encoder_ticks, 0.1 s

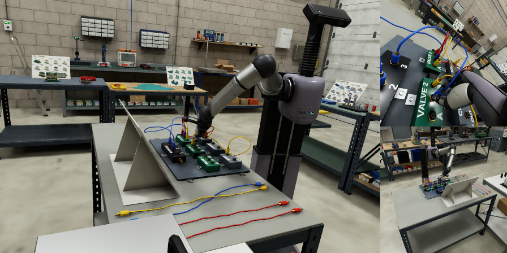R joints 120 23 -59 114 10 -35 125, 103 -499 77, -5 -17 -98, -98 18 2, 1, tips 13 30 104, 14 51 105, 5 38 53, -8 36 47. Torso joints 829. Base. Camera 1284 -617 503, -96 7 -29, 4 100 8
3409,2310,1382,3344,2165,1649,3467,1,13,30,104,14,51,105,5,38,53,-8,36,47,829,0,0,2048

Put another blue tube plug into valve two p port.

3396,2321,1396,3336,2169,1656,3471,0,16,53,94,17,28,95,5,37,53,-8,37,47,828,0,0,2048
